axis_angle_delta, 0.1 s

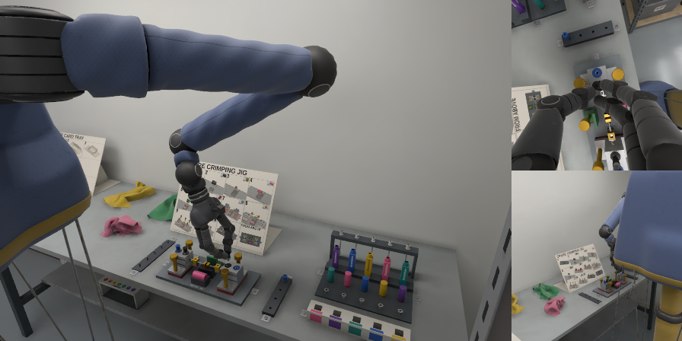R 454 -317 926, 3 -37 -93, -95 27 -13, 0, tips 0 -12 176, 15 15 179, -15 5 176. Base. Camera -276 -783 1543, 83 40 -38, 42 -91 -3

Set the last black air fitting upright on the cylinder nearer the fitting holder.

position: 0.0 0.2 -0.8; rotation: -0.99 0.07 0.07 3.0; thumb: 0.0 0.5 -0.2; index: 0.0 -0.9 -0.3; middle: 0.0 0.0 0.0
base: 0.0 0.0 0.0
